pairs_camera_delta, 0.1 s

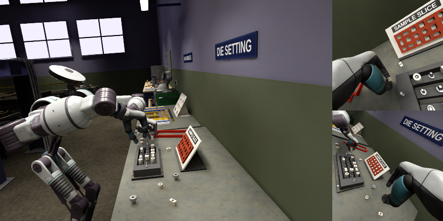R -119 121 949, 22 91 35, 68 -40 62, 16, tips 21 33 153, 23 84 155, 9 54 93. L -107 195 1585, 10 97 23, -94 17 -29, 2, tips 21 -40 153, 24 -71 155, 9 -55 79. Base. Camera 1497, -8 -97 -22

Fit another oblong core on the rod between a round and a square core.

R: position x=+0 y=+0 z=+0 rotation rx=+0.1 ry=+0.0 rz=-0.1 grip=-1 thumb thumb_x=+0 thumb_y=+0 thumb_z=+0 index index_x=+0 index_y=+0 index_z=+0 middle middle_x=-1 middle_y=+0 middle_z=+0 | L: position x=+4 y=+1 z=-55 rotation rx=+0.0 ry=+5.4 rz=+1.0 grip=-2 thumb thumb_x=+2 thumb_y=-14 thumb_z=-4 index index_x=+2 index_y=+13 index_z=-4 middle middle_x=+0 middle_y=+0 middle_z=+0 | base forward=+0 left=+0 turn_left=+0.0
